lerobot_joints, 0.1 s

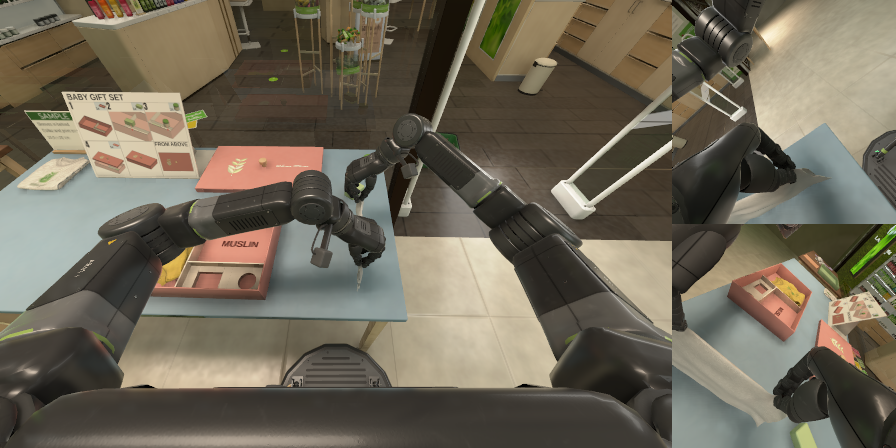R joints 64 25 -56 75 88 -78 -50, 520 -65 149, 0 0 -100, 1 100 0, 0, tips 14 39 125, 21 50 125, 5 50 125, -13 47 122, -28 49 109. L joints 65 23 -76 114 73 -66 -5, 320 -64 146, -1 1 -100, 1 100 1, 0, tips 16 -38 126, 22 -50 126, 8 -51 127, -12 -47 122, -28 -49 109. Torso joints 330. Base. Head 0 52. Camera 75 -1 616, 60 0 -80, 0 -100 0
{"right_j1.pos": 64.2, "right_j2.pos": 24.7, "right_j3.pos": -56.0, "right_j4.pos": 74.8, "right_j5.pos": 88.4, "right_j6.pos": -78.4, "right_j7.pos": -49.9, "right_grip.pos": 0, "right_thumb_x.pos": 14.0, "right_thumb_y.pos": 38.9, "right_thumb_z.pos": 124.6, "right_index_x.pos": 20.6, "right_index_y.pos": 49.9, "right_index_z.pos": 125.5, "right_middle_x.pos": 5.1, "right_middle_y.pos": 50.2, "right_middle_z.pos": 125.1, "right_ring_x.pos": -12.6, "right_ring_y.pos": 46.6, "right_ring_z.pos": 122.0, "right_little_x.pos": -27.9, "right_little_y.pos": 49.2, "right_little_z.pos": 109.1, "left_j1.pos": 65.4, "left_j2.pos": 23.2, "left_j3.pos": -76.0, "left_j4.pos": 114.1, "left_j5.pos": 73.0, "left_j6.pos": -65.8, "left_j7.pos": -4.7, "left_grip.pos": 0, "left_thumb_x.pos": 16.0, "left_thumb_y.pos": -38.2, "left_thumb_z.pos": 126.3, "left_index_x.pos": 22.0, "left_index_y.pos": -50.2, "left_index_z.pos": 125.6, "left_middle_x.pos": 8.4, "left_middle_y.pos": -51.2, "left_middle_z.pos": 127.1, "left_ring_x.pos": -12.2, "left_ring_y.pos": -47.3, "left_ring_z.pos": 121.9, "left_little_x.pos": -27.9, "left_little_y.pos": -49.2, "left_little_z.pos": 109.2, "t1.pos": 330.5, "forward.pos": 0.0, "left.pos": 0.0, "turn_left.pos": 0.0, "pan.pos": -0.1, "tilt.pos": 52.1}

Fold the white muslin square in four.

{"right_j1.pos": 64.1, "right_j2.pos": 25.4, "right_j3.pos": -55.7, "right_j4.pos": 75.1, "right_j5.pos": 88.8, "right_j6.pos": -78.8, "right_j7.pos": -50.3, "right_grip.pos": 0, "right_thumb_x.pos": 18.7, "right_thumb_y.pos": 71.3, "right_thumb_z.pos": 108.8, "right_index_x.pos": 19.1, "right_index_y.pos": 30.8, "right_index_z.pos": 117.3, "right_middle_x.pos": 4.6, "right_middle_y.pos": 42.7, "right_middle_z.pos": 121.3, "right_ring_x.pos": -12.6, "right_ring_y.pos": 47.0, "right_ring_z.pos": 122.0, "right_little_x.pos": -27.7, "right_little_y.pos": 49.9, "right_little_z.pos": 109.1, "left_j1.pos": 65.4, "left_j2.pos": 22.3, "left_j3.pos": -76.0, "left_j4.pos": 113.9, "left_j5.pos": 72.1, "left_j6.pos": -65.5, "left_j7.pos": -4.2, "left_grip.pos": 0, "left_thumb_x.pos": 18.7, "left_thumb_y.pos": -76.9, "left_thumb_z.pos": 108.5, "left_index_x.pos": 18.9, "left_index_y.pos": -32.3, "left_index_z.pos": 117.6, "left_middle_x.pos": 5.1, "left_middle_y.pos": -39.1, "left_middle_z.pos": 120.6, "left_ring_x.pos": -12.2, "left_ring_y.pos": -48.0, "left_ring_z.pos": 121.9, "left_little_x.pos": -27.7, "left_little_y.pos": -49.5, "left_little_z.pos": 109.2, "t1.pos": 330.4, "forward.pos": 0.0, "left.pos": 0.0, "turn_left.pos": 0.0, "pan.pos": -0.1, "tilt.pos": 52.1}
